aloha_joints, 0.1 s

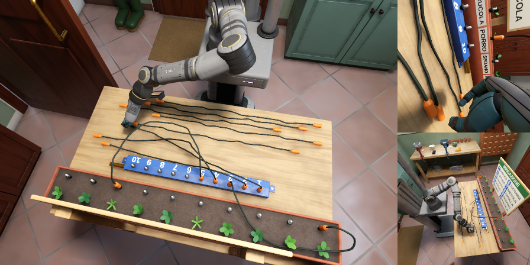R joints -21 68 -68 122 -39 -46 37, 414 -318 55, -2 -57 -82, 100 -4 0, 12, tips 13 22 104, 13 57 105, 5 36 62. Torso joints 578. Base. Camera 780 77 892, -40 -12 -91, -20 98 -4
[-0.364, 1.194, -1.190, 2.131, -0.675, -0.802, 0.647, 0.15, 0.013, 0.022, 0.104, 0.013, 0.057, 0.105, 0.005, 0.036, 0.062, 0.578, 0.000, 0.000, 0.000]

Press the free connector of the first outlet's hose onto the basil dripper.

[-0.364, 1.193, -1.189, 2.131, -0.675, -0.803, 0.648, 0.16, 0.014, 0.022, 0.105, 0.013, 0.057, 0.105, 0.005, 0.037, 0.062, 0.578, 0.000, 0.000, 0.000]
